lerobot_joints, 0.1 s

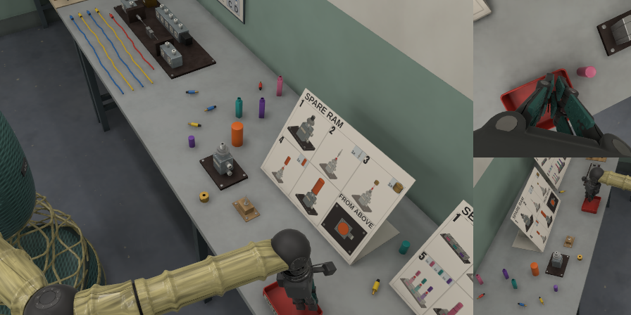R joints 106 51 72 65 93 78 -147, 948 -554 49, 24 -9 -97, -34 -94 0, 7. Torso joints 408. Base. Camera 702 -1033 1130, 10 67 -74, 99 -15 0
{"j1.pos": 106.5, "j2.pos": 50.6, "j3.pos": 72.2, "j4.pos": 64.6, "j5.pos": 93.3, "j6.pos": 77.6, "j7.pos": -147.1, "grip.pos": 6, "t1.pos": 407.6, "forward.pos": 0.0, "left.pos": 0.0, "turn_left.pos": 0.0}

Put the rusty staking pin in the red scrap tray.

{"j1.pos": 106.6, "j2.pos": 50.6, "j3.pos": 72.2, "j4.pos": 64.7, "j5.pos": 93.4, "j6.pos": 77.7, "j7.pos": -147.1, "grip.pos": 30, "t1.pos": 407.6, "forward.pos": 0.2, "left.pos": 0.0, "turn_left.pos": 0.0}
